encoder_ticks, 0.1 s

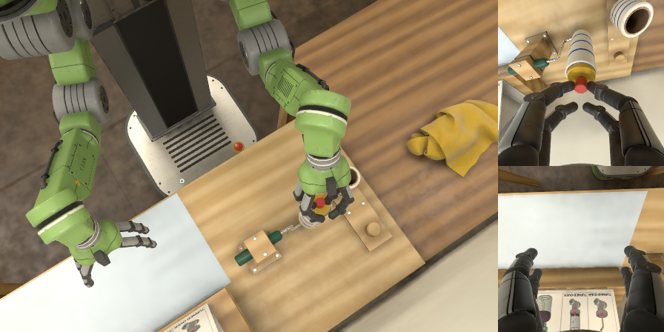R joints 23 -36 81 82 118 156 3, 421 -320 160, 21 0 -98, 0 100 0, 126, tips 18 -74 147, 18 74 147, -18 74 147, -18 -74 147. L joints -12 -6 69 71 130 137 34, 576 85 232, 43 -13 -89, 29 96 0, 15, tips 19 15 146, 18 -16 146, -18 -12 145, -18 11 144. Torso joints 714. Base. Camera 638 -122 1135, -23 14 -96, 53 85 -1
2310,1640,2973,2976,3391,3823,2077,126,18,-74,147,18,74,147,-18,74,147,-18,-74,147,1914,1984,2833,2855,3530,3611,2435,15,19,15,146,18,-16,146,-18,-12,145,-18,11,144,714,0,0,2048

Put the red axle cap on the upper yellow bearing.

2310,1639,2973,2976,3391,3823,2077,126,18,-74,147,18,74,147,-18,74,147,-18,-74,147,1913,1982,2826,2861,3535,3603,2442,0,19,11,145,18,-11,145,-18,-12,145,-18,11,144,714,0,0,2048
